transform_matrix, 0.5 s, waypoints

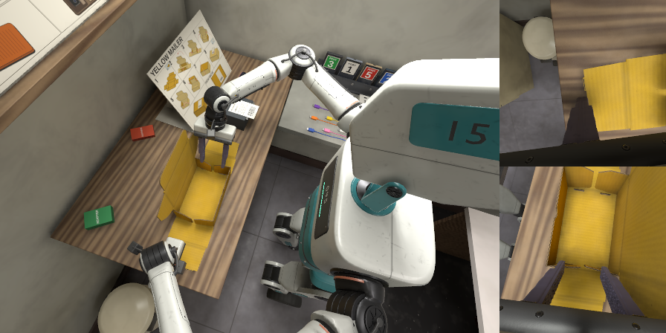R 502 -122 82, -1 28 -96, 100 3 0, 69. L 489 252 13, 0 1 -100, 4 -100 -1, 0. Base. Camera 318 277 874, 5 -47 -88, -96 -28 9
right matrix: -0.031 0.999 -0.009 0.502 0.960 0.033 0.276 -0.122 0.277 0.000 -0.961 0.082; gripper: 0.069
left matrix: 0.999 0.042 0.001 0.489 0.042 -0.999 0.007 0.252 0.001 -0.007 -1.000 0.013; gripper: 0.000
base: 0.000 0.000 0.000

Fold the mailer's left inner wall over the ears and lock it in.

right matrix: -0.036 0.999 -0.007 0.501 0.960 0.036 0.276 -0.122 0.276 0.003 -0.961 0.076
left matrix: 0.999 0.042 0.004 0.489 0.042 -0.999 0.000 0.242 0.004 0.000 -1.000 0.042
